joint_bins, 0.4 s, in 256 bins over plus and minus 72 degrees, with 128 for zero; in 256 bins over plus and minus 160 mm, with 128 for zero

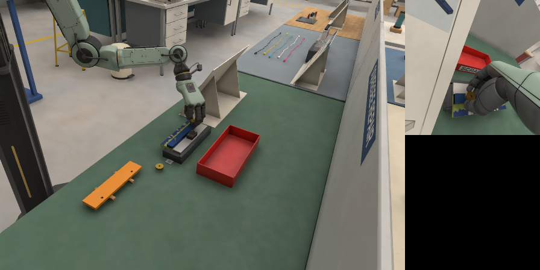R joints 18 12 85 -34 -81 66, 554 -266 75, 0 0 -100, 12 -99 0, 22, tips 20 35 149, 31 75 150, 8 75 150, -13 48 80. Torso joints 825. Base. Camera 118 -1179 712, 38 72 -57, 91 -41 10

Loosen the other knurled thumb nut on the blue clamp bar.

133 122 136 139 143 98 12 128 137 125 128 128 127 128 128 127 128 127 125 128 128 128 128
